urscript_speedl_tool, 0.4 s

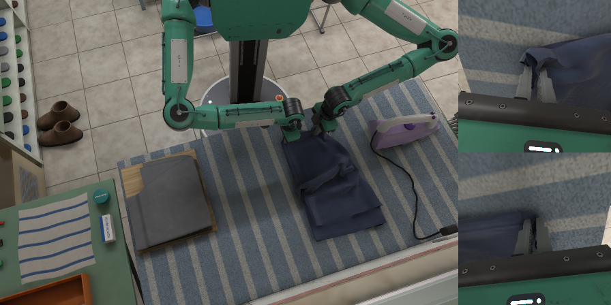R 211 1199 549, 5 100 -2, -29 4 96, 7. L 329 1198 584, -15 99 -8, 29 -4 -96, 9. Base. Camera 2037, -1 93 38, 100 1 0

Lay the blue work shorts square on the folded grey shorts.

speedl(in_tool([-0.001, -0.022, -0.075, 0.00, 0.00, 0.00]), a=5) # right
rq_move(246) # right
speedl(in_tool([-0.013, 0.022, -0.080, 0.00, 0.00, 0.00]), a=5) # left
rq_move(244) # left
set_base([0.000, 0.000, 0.000])
